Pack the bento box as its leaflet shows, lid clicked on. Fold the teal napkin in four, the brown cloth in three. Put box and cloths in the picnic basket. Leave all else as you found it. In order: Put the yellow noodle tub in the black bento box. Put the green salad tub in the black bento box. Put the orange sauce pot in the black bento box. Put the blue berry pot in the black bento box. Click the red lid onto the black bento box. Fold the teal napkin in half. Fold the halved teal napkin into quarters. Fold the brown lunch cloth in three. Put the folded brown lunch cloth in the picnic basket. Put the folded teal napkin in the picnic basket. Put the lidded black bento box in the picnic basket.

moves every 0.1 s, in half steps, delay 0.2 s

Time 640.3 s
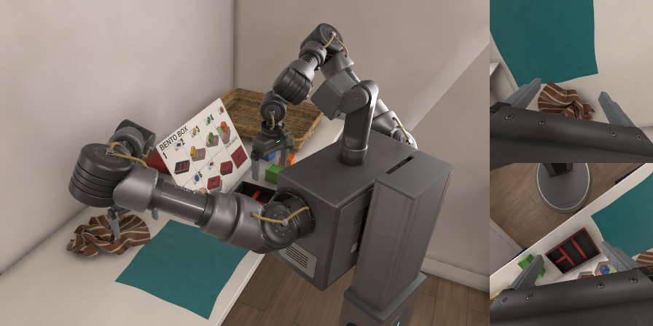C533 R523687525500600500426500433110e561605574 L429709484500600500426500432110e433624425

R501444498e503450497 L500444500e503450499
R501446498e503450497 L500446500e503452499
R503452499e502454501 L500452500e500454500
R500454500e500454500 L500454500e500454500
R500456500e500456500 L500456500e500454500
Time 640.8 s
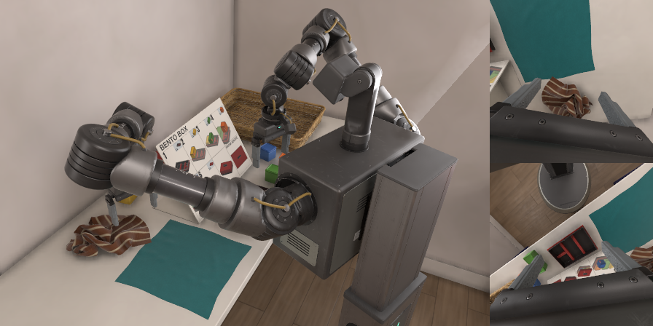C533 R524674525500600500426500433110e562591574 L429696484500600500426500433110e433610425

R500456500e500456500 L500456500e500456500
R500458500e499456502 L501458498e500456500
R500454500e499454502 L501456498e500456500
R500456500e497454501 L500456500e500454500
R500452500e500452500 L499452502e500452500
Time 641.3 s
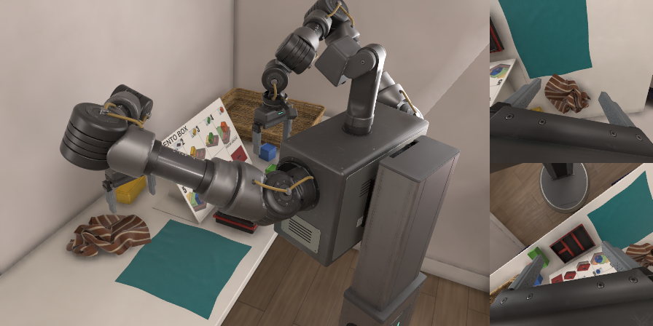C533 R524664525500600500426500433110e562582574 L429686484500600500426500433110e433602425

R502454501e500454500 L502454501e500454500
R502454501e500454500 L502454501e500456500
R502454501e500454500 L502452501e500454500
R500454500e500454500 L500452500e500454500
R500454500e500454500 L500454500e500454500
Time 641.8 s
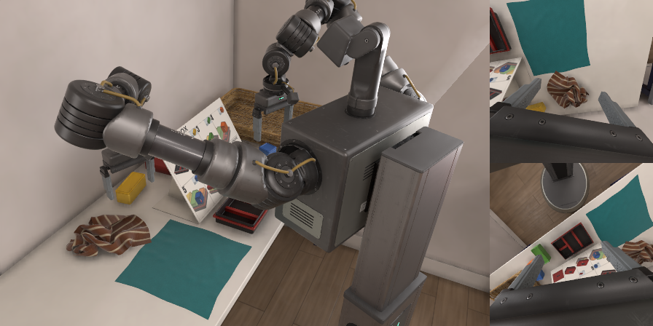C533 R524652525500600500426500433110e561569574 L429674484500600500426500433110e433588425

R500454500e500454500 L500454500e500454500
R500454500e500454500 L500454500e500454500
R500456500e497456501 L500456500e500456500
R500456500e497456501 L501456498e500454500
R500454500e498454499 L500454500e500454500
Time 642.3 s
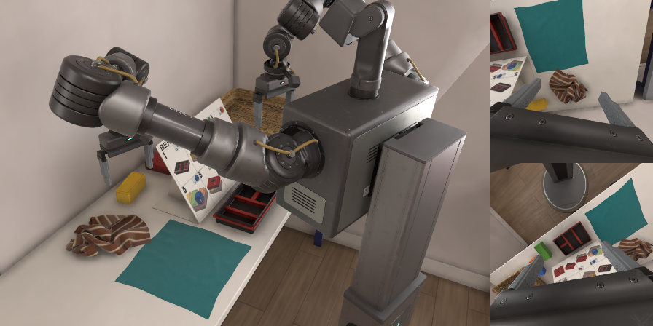C533 R524641525500600500426500433110e561558574 L429663484500600500426500433110e433577425

R500454500e500454500 L500454500e500454500
R503452499e503452499 L502452501e500454500
R503454499e500454500 L502454501e500454500
R502454501e500454500 L500454500e500454500
R500456500e499456502 L500454500e500454500
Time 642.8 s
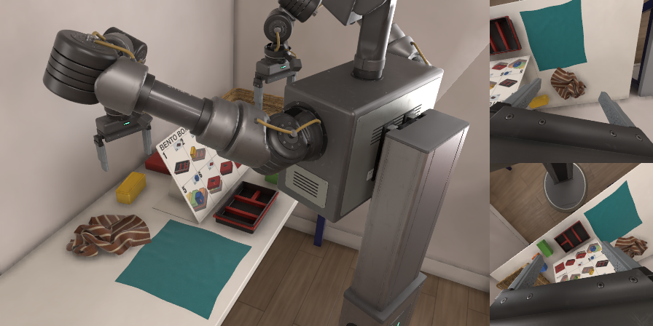C533 R523631525500600500426500433110e561549574 L429653484500600500426500433110e433568425

R500452500e500454500 L500452500e500454500
R500454500e500454500 L500454500e500454500
R500458500e497456501 L500458500e500456500
R500464500e495460502 L501464498e497458501
R500472500e495468502 L502472501e497466501
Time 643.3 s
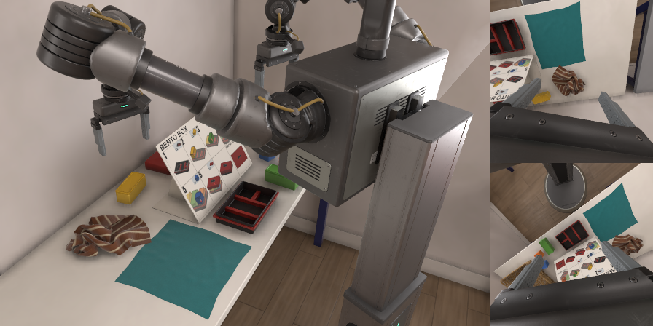C533 R524619525500600500426500433110e561536574 L429641484500600500426500433110e433555425

R500482500e497478501 L502482501e497478501
R500492500
L500496500
hold
hold
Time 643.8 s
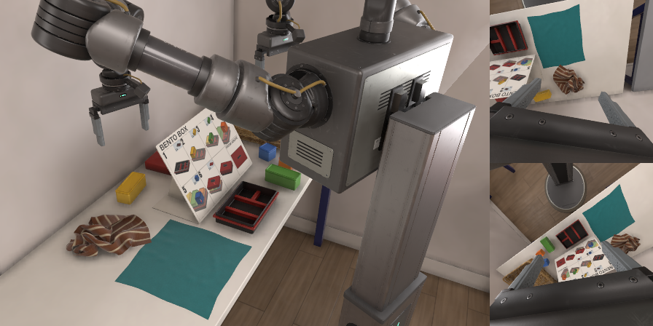C533 R523614525500600500426500433110e560531574 L429636484500600500426500433110e432550425

hold
hold
B508500495
B522500487
B539499478
B549499472
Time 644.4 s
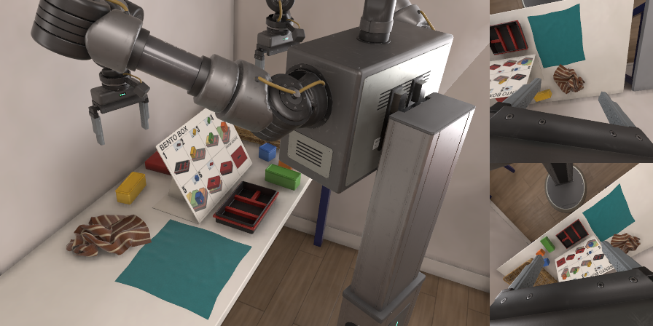C533 R523614526499600501425500434110e560531577 L428635488500600501425500434110e429550430

L489506519 B553499469
B549499472
R504498500 B539499477
B523500487
hold
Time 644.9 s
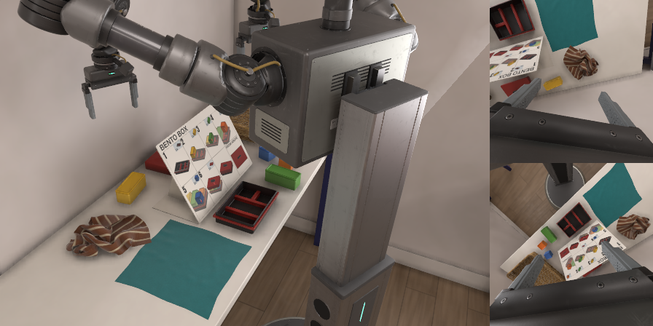C533 R511615555501600499419500441110e555531597 L412637525501600499419500441110e411550464

hold
hold
hold
L496504509
hold
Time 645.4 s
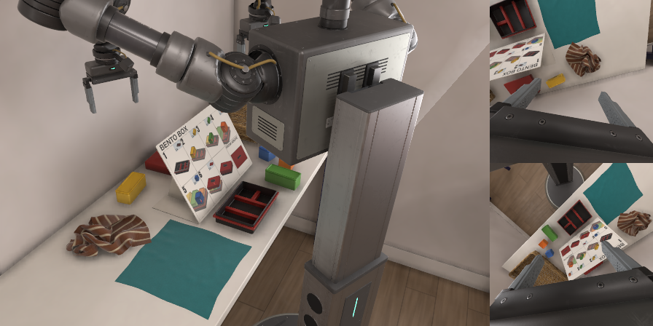C533 R513613551499600501419500442110e555531598 L415635523500600501419500442110e410550466

hold
hold
hold
hold
hold
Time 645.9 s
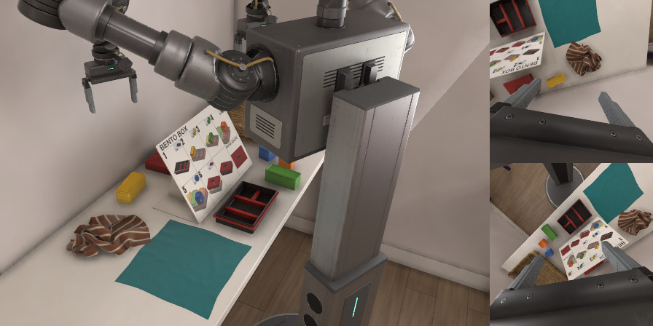C533 R511614555500600500419500442110e555531599 L413637526500600500419500442110e410550466

R502514519500504500500 L495520515500504500460
R505530537498506499500 L492542527502512501460
R513550557498512499500 L489572539504520502460
R522564572500516500500e523542555 L489590548505526503460e479558550
R529578584502520501500e533536553 L487610556505532504500e475580559
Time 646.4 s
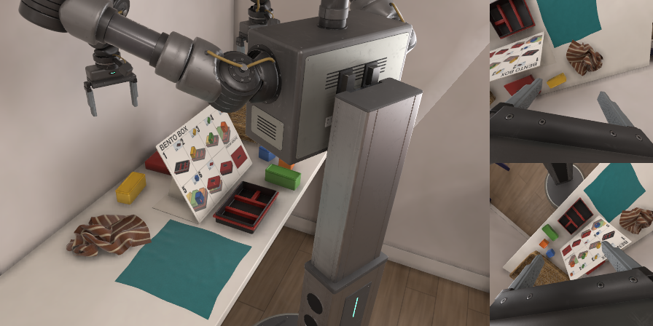C533 R513619559500600499416500445110e556535603 L412643529500600501415500447092e408554470

R530586593500522500500e538542555 L487620562507536503500e476592562
R530590598500524500500 L485628566507536503500e482600562
R529592599500524500500 L482628567507536503500e488600559
R530592598500522500500 L484628568507536503500e496594560
R531588596500522500500 L485626566508538502500e505584562
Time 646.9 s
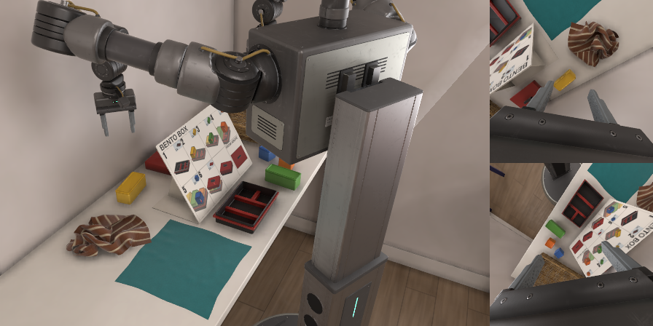C533 R519637578500600500409500459110e563544614 L409668541499600505405500470066e404570482

R529580586502520501500 L488626565508538502500e510582564
R526568573502518501500 L486626564510538502500e517582567
R516550551502512501500 L486626564511536501500
R509530533502508501500 L483624565509536500500e532604559
R504514515 L485618561509534500500e539602558
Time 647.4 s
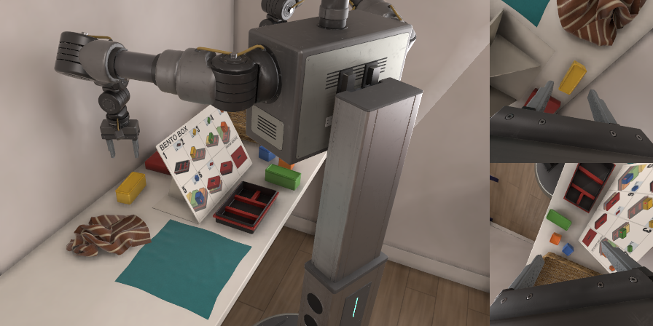C533 R526658600500600499403500476110e574563628 L405702559501599512400500503066e407595501

L488606554507530499500
L491578542506524501500
L496554529504516500500
L498530514504508502500
L497518505e509526504
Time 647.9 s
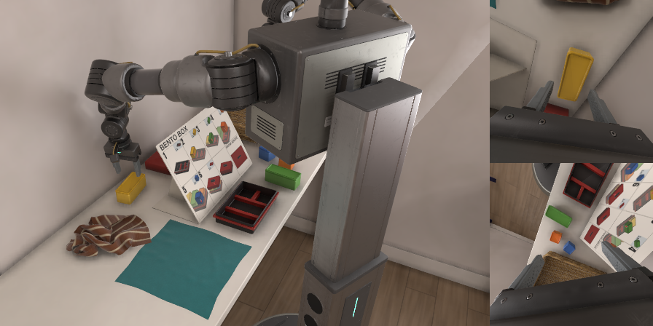C533 R527660602500600500403500477110e575564629 L403724570505599516403501526066e417615514

Le503516499
L498504499
L500500500
hold
hold
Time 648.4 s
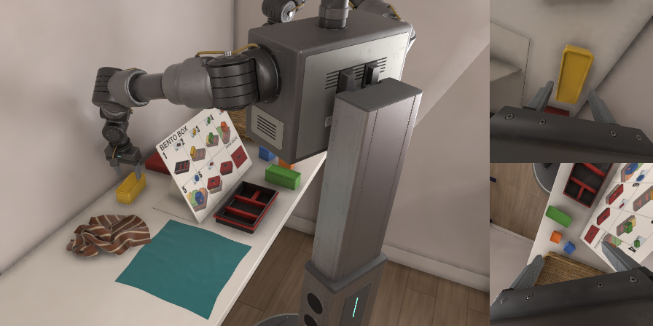C533 R527659602500600500403500477110e575564629 L402727571505598517404500527066e418619514

hold
hold
L502518501500500500508
L504534502500498500500
L504546500
L502542501
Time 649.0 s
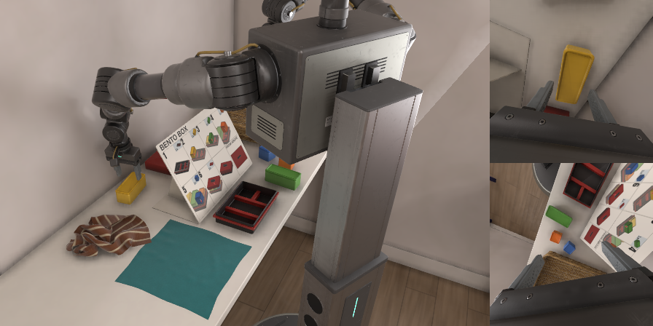C533 R527660602500600500403500477110e575564629 L403728571505598517404500527066e418619514

R500500500 L502528501
L500512500
hold
hold
hold
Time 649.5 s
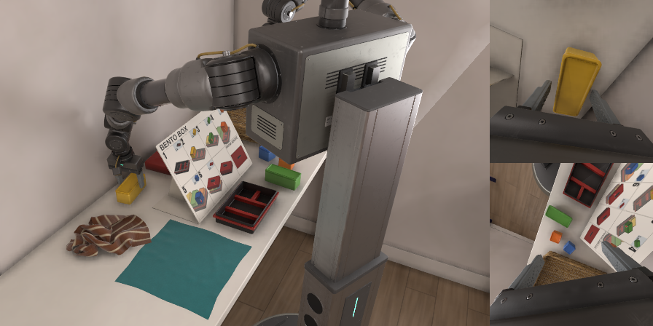C533 R527660602500600500403500477110e575564629 L403736571505598517403500526074e423627517

hold
hold
hold
L500498500500500500477
hold
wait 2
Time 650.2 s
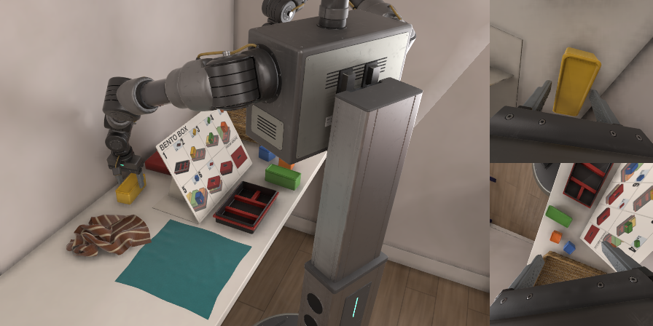C533 R527660602500600500403500477110e575564629 L403736571504598517403500526059e423626517

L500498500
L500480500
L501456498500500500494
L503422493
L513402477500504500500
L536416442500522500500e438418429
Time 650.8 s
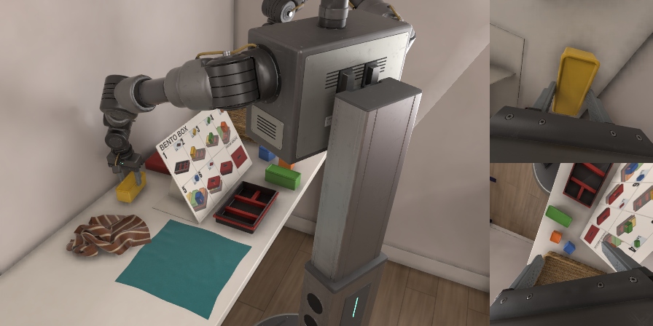C533 R527660602500600500403500477110e575564629 L403731571504599517403500526056e419620514

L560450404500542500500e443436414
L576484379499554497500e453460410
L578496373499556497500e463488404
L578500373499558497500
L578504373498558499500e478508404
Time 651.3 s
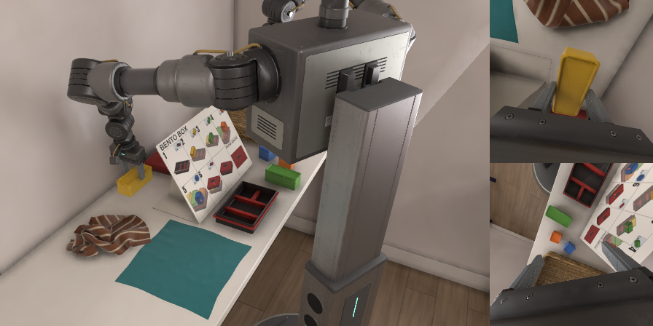C533 R527660602500600500403500477110e575564629 L413717556507599516412499547056e408607498

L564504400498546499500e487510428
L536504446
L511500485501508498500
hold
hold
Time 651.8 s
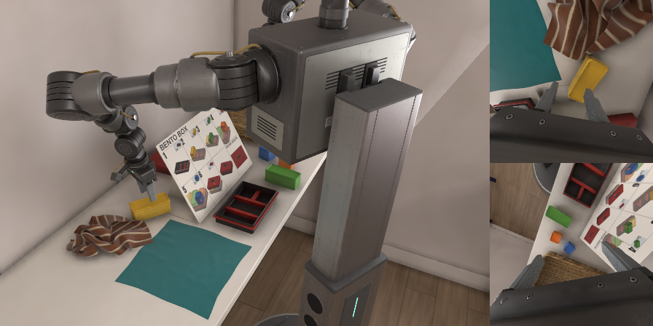C533 R527659602500600500403500477110e575564629 L428718531513599511436500577050e403608479

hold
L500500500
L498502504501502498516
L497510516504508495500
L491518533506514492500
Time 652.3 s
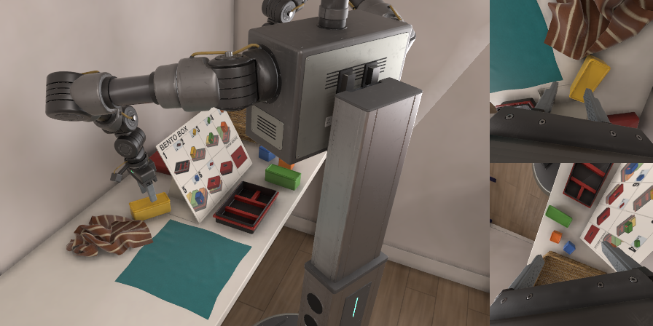C533 R527660602500600500403500477110e575564629 L428718531514598511437500577050e403608479

L488528550508520488500
L485530557509524486500
L489528548508520488500
L491520533506514492500
L498514514
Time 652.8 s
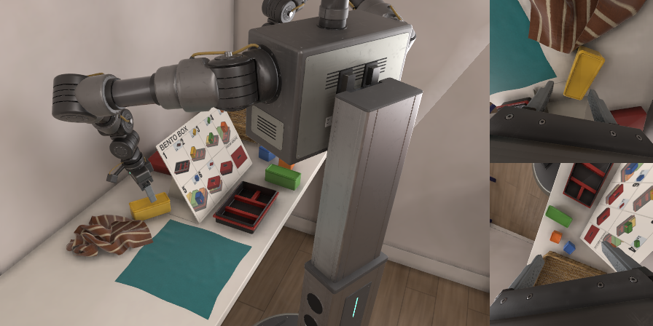C533 R527660602500600500403500477110e575564629 L426723540524596514448501586066e405613487

L498510504
hold
hold
hold
L499518497500500500508
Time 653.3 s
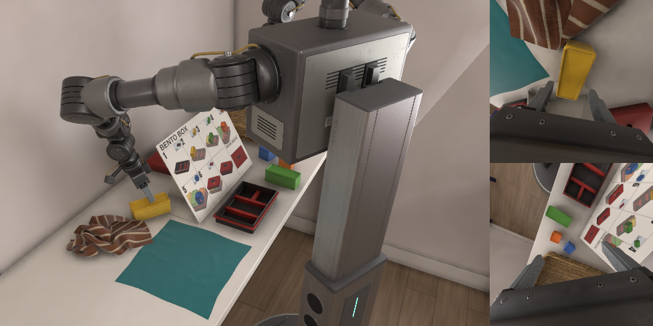C533 R527660602500600500403500477110e575564629 L425726543527595514452500588066e406615489

L500536496
L501548494
L499544497
L499528497
L500512500
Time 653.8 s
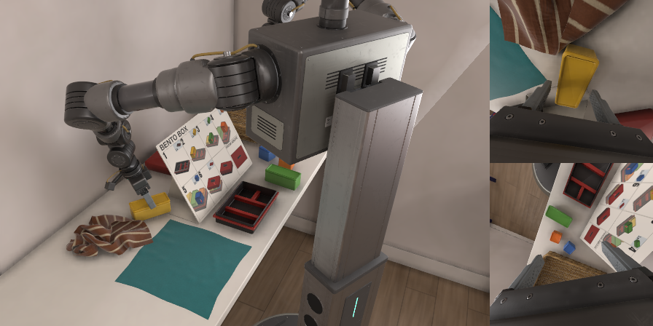C533 R527660602500600500403500477110e575564629 L425734542527595514452500588074e408621490

hold
hold
hold
L500498500500500500477
hold
hold
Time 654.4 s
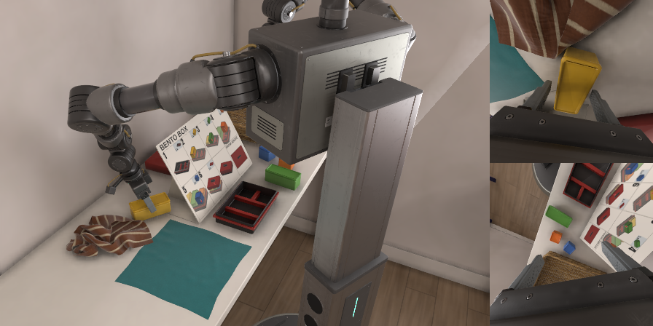C533 R527660602500600500403500477110e575564629 L425735543527595515452500588074e409622491

hold
hold
hold
L500490500500500500494
L500472500
L501444498e483456485
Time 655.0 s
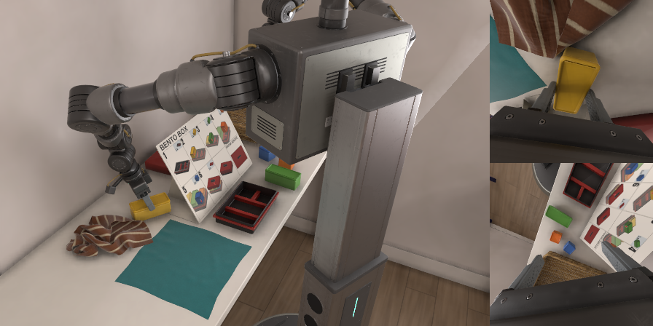C533 R527660602500600500403500477110e575564629 L425735543527595514452500588056e409621491

L503416493e476436471
L517410468e472436450
L536430431e475454425
L558464399e482476410
L568486386e489492405
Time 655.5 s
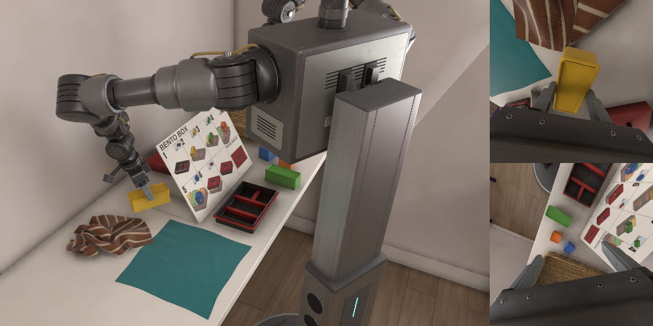C533 R527660602500600500403500477110e575564629 L426721541527595515452500588056e405611485

L584498400501504498500e496504428
L604500423501514498500e502514463
L624500460501530498500e506522520
L632498501498546499500e511530580
L632498528498558499500e522530629
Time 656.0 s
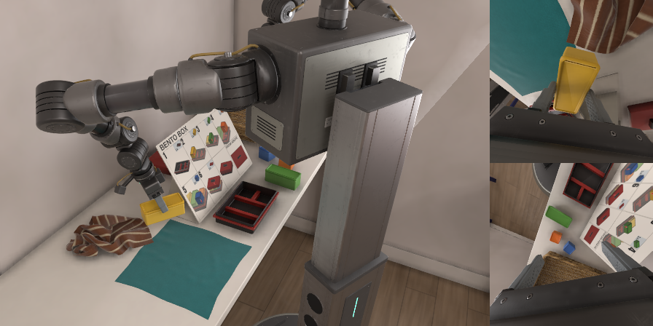C533 R527659602500600500403500477110e575564629 L443717517527595514455500589056e402609467

L629496544500562500500e536526655
L625496549500564500500
L626496552500564500500
L621498549500560500500
L610498544500554500500
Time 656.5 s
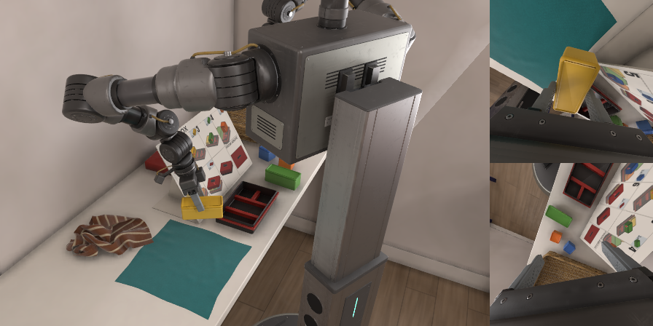C533 R527660602500600500403500477110e575564629 L477717524531595499504500600056e412617504

L589496537501544498500e578508607
L563496527501532498500e561498577
L535500514500518500500e537500544
L515504507500508500500e518504517
L504506500
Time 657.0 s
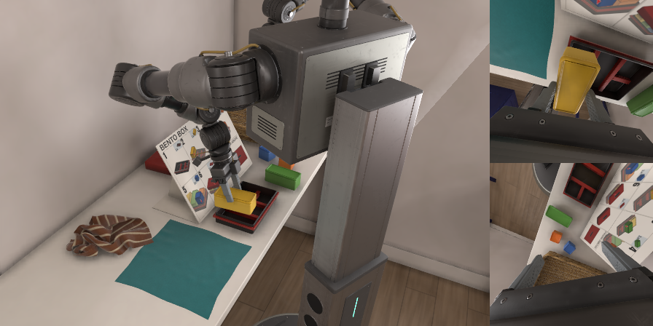C533 R527660603500600500403500477110e575564629 L499717533528595487541500591056e429619528

L498504499
hold
hold
hold
hold
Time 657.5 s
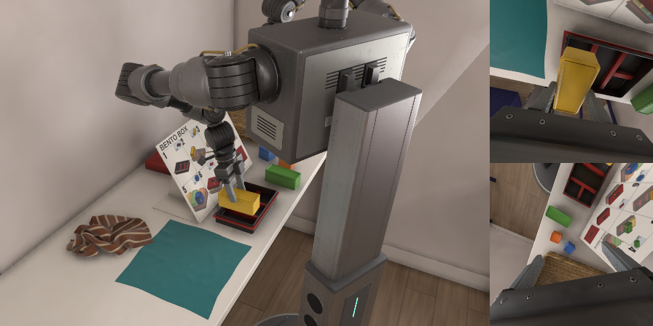C533 R527660602500600500403500477110e575564629 L500718533528595487543500590056e430621528

hold
L500516500
L500534500
L500548500
L499552502500498500500
L498550499
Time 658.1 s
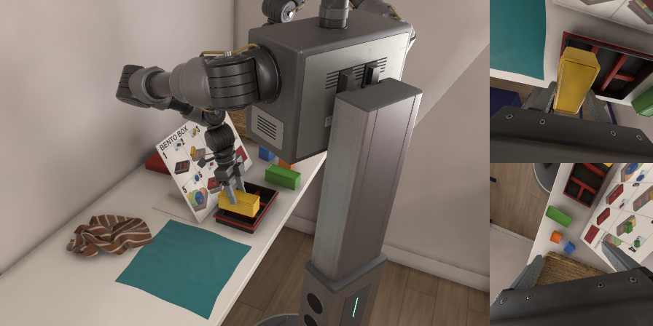C533 R527660602500600500403500477110e575564629 L500722533528595487543500590056e431625527

L498542499
L498532499
L501524498
L502512501
L502504501
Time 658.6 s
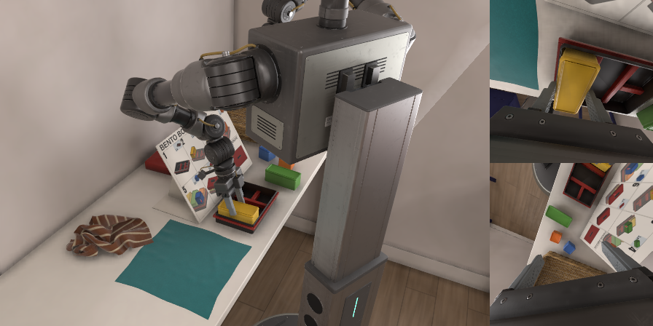C533 R527660602500600500403500477110e575564629 L500733533528595487542500591056e433632525

hold
hold
R500500500500500500460 L501500498500500500511
R500500500500500500460
R500500500500500500462
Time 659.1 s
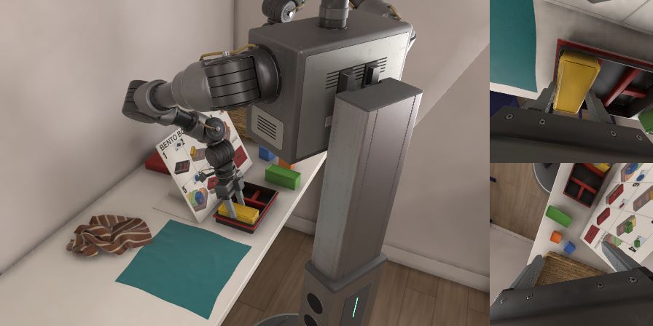C533 R527660602500600500403500477110e575564629 L500734533527595487542501591056e433632525

L500500500
hold
hold
R503506499500508500500 L496488498
R506520496500520500500 L494466495e485470504
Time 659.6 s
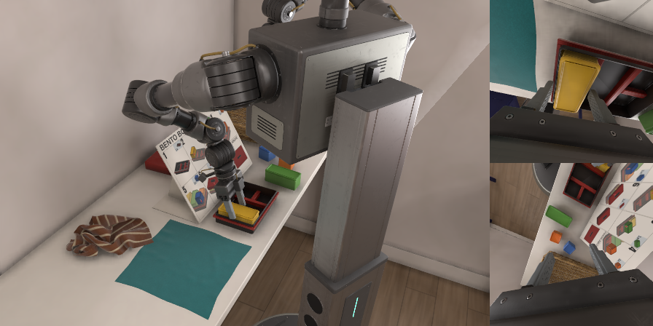C533 R527660602500600500403500477067e575564629 L500734533527595487542501591067e433632525

R510538493500540500500 L472446485
R513558491500558500500 L443438467
R517570488500572500500 L413444449
R517576486500578500500 L395454436e410460395
R517578486500580500500 L391464434
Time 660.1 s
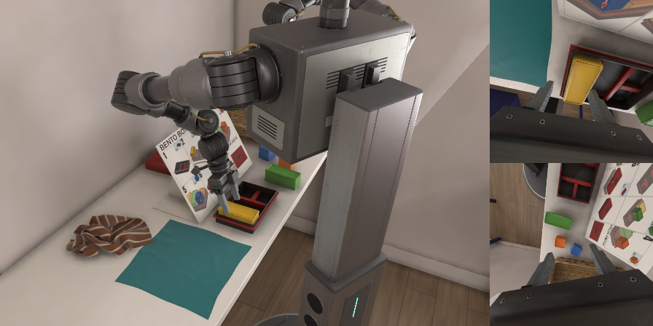C533 R529670601500600500401500513067e574573631 L491723528527595487542500591067e423622520

R519578487500580500500 L402470439
R518578489500580500500e496564505 L424474454
R520578490500580500500 L448482469
R519578491502578501500 L472490485
R520578490500580500500 L487496494
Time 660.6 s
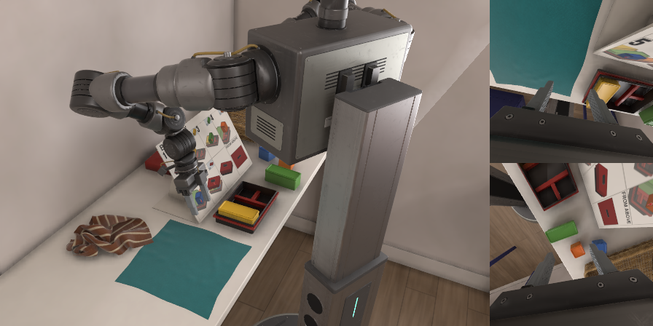C533 R533687598500600500425500566067e573586632 L471716516528595487542500591067e410615499

R518578489500580500500
R518578489500580500500
R518578489502578501500
R518578489502580501500 L500500500
R518576489502578501500e515564491
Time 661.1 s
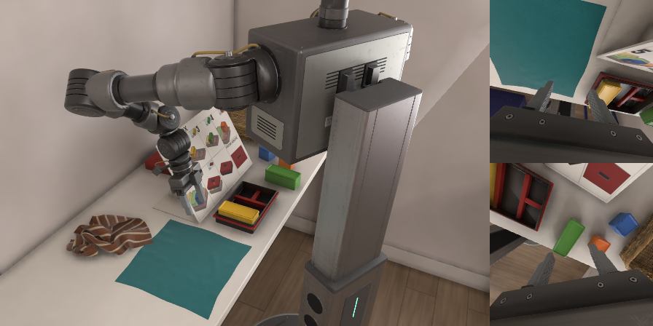C533 R537706596501600500482500598067e574603632 L468715514527595487542501591067e408613496

R518574489500576500500
R516564490500566500500
R510548492499550502500
R506530496501530503500
R503518499502514501500
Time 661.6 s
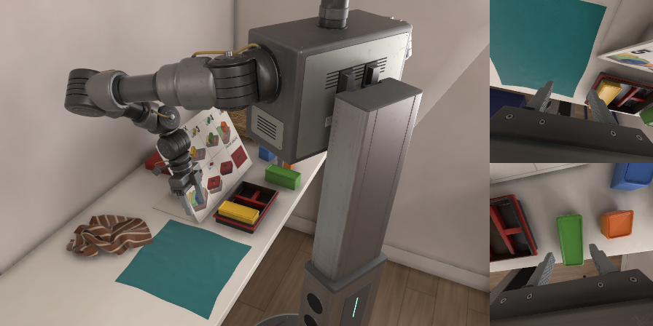C533 R542724593501600500545500590067e579622629 L468716514527595487542501591067e408613496

R501510498
R501506498500500500500
hold
hold
hold
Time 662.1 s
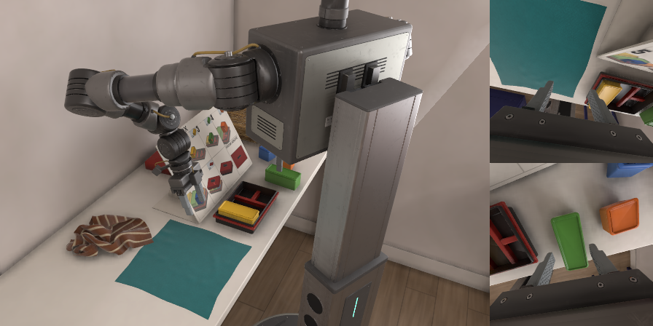C533 R542727593500600500550500586067e580624628 L468716514527595487542501591067e408613496

R499518502500500500508
R499534502
R500548500
R500542500
R502528501
hold
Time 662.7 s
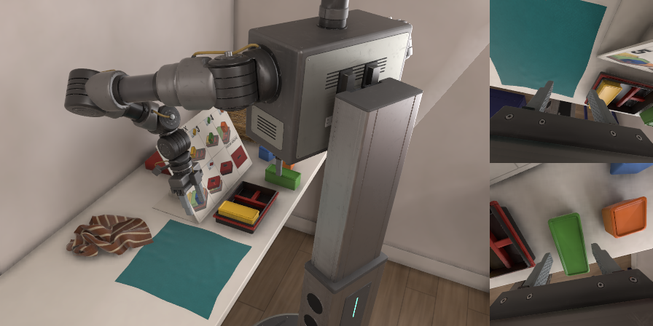C533 R542733593500600500550500586075e580629626 L468716514527595487542501591067e408613496

R500502500
hold
hold
R500500500500500500476
hold
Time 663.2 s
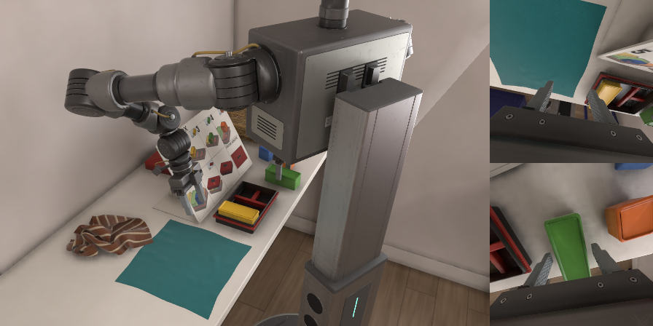C533 R542736593500600500550500586075e580630626 L468716514527595487542501591067e408613496

hold
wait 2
R500500500500500500494
R500490500
R500472500
R497442497
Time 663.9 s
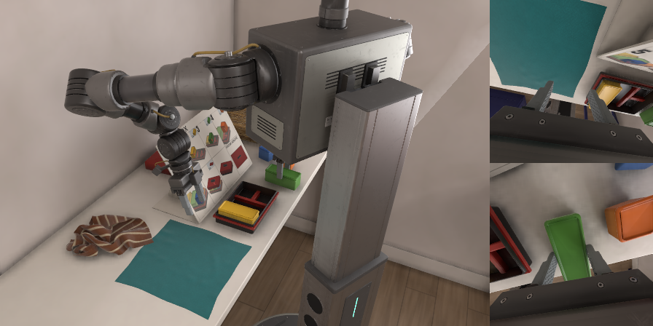C533 R542736593500600500550500587055e580630626 L468716514527595487542501591067e408613496

R494414493e486442520
R478410470e458444509
R452432438500496500500e418466486
R428464407499494497500
R415484393499494497500
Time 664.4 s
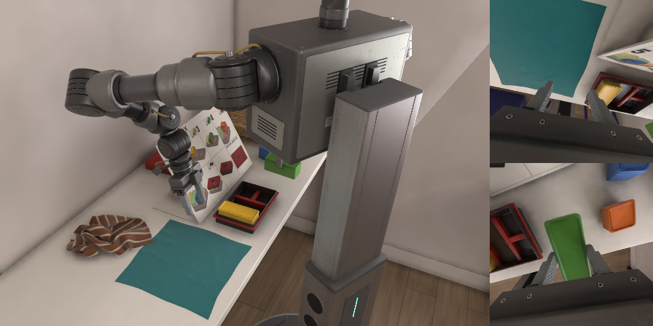C533 R540720590500600500550500586055e578621629 L468715515527595487542501591067e408613496

R412496391500494500500
R414500390499494502500
R419500394499494502500
R427498405500494500500
R439498421500494500500
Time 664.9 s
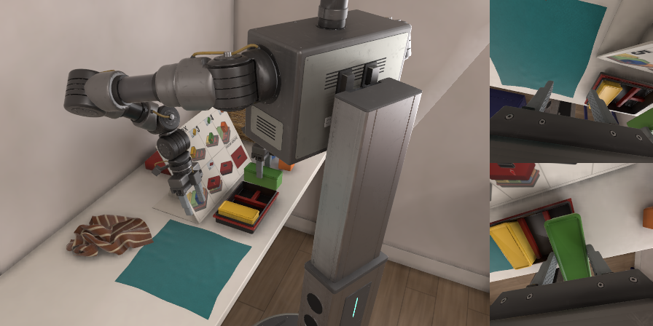C533 R520718565500600500546500589055e550624615 L468716514527595487542501591067e408613496

R454498443
R474502466
R491506487
R501508498
hold
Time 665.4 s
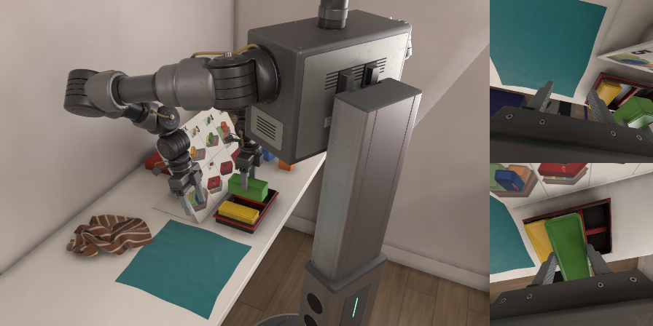C533 R508718549501600500543500590055e534626600 L468716514527595487542500591067e408613496

hold
hold
R500516500
R503534499e503516493
R504550500
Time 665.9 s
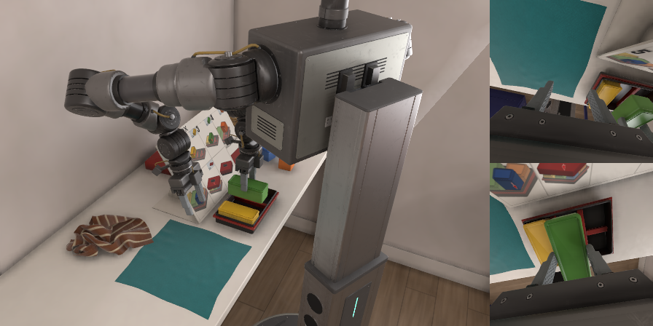C533 R508719550500600500543500590055e534627599 L468716514527595487542501591067e408613496

R503552499
R500550500
R500542500
R500534500
R501524498
